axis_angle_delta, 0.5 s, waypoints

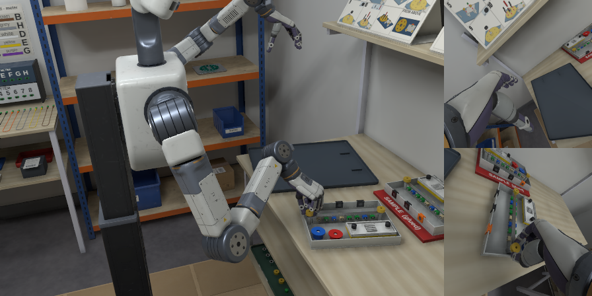R 468 -149 52, -1 -1 -100, 83 -56 -1, 10, tips 12 29 125, 17 62 126, 6 45 69, -10 42 62, -21 40 56. L 551 297 464, 0 0 -100, -100 0 0, 96, tips 15 12 123, 21 -106 124, 4 -106 125, -13 -107 122, -28 -104 102. Base. Camera -8 -1138 814, 19 88 -44, 97 -23 -6

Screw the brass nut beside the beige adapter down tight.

right position: 0.1 0.1 0.0; gripper: 1.6; thumb: -0.1 -0.4 0.0; index: 0.3 0.4 0.0; middle: 0.0 0.0 -0.1; ring: 0.0 0.0 0.0; little: 0.0 0.0 0.0
left position: 0.1 0.1 0.0
base: 0.0 0.0 0.0
